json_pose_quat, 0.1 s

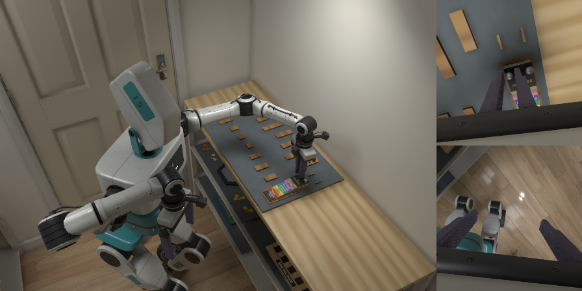R 297 -224 249, 0 0 -100, 0 -100 0, 128. L 546 358 60, 0 0 -100, 64 -77 0, 21. Base. Camera 726 -838 1308, -31 67 -68, 92 39 -3
{"right": {"position": [0.297, -0.224, 0.249], "rotation": [0.000, -1.000, 0.000, 0.000], "gripper": 0.128}, "left": {"position": [0.546, 0.358, 0.060], "rotation": [0.000, -0.940, -0.342, -0.002], "gripper": 0.021}, "base": [0.000, 0.000, 0.000]}

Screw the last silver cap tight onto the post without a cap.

{"left": {"position": [0.546, 0.359, 0.060], "rotation": [0.001, -0.824, -0.566, -0.002]}}
